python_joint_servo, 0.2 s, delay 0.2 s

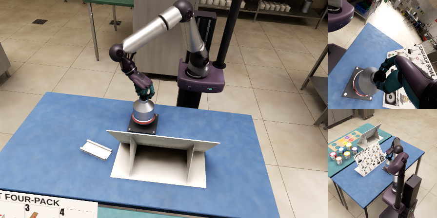R joints 46 32 -5 80 30 93 -133, 404 -272 203, -1 -1 -100, 21 98 -1, 32, tips 15 22 124, 23 70 125, 6 69 125, -10 43 56, -22 42 51. Torso joints 667. Base. Camera 1228 -146 893, -73 -2 -68, -9 99 7
arm.servo_j([0.796, 0.557, -0.079, 1.390, 0.525, 1.626, -2.317])
arm.gripper.move(0.032)
arm.move_thumb(0.015, 0.022, 0.124)
arm.move_index(0.023, 0.070, 0.125)
arm.move_middle(0.006, 0.069, 0.125)
arm.move_ring(-0.010, 0.043, 0.056)
arm.move_little(-0.022, 0.042, 0.051)
torso.move(0.667)
base.move(0.000, 0.000, 0.000)

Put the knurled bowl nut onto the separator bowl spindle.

arm.servo_j([0.764, 0.298, -0.194, 1.777, 0.809, 1.060, -1.738])
arm.gripper.move(0.017)
arm.move_thumb(0.017, 0.043, 0.119)
arm.move_index(0.022, 0.061, 0.123)
arm.move_middle(0.005, 0.062, 0.122)
arm.move_ring(-0.011, 0.042, 0.056)
arm.move_little(-0.021, 0.041, 0.051)
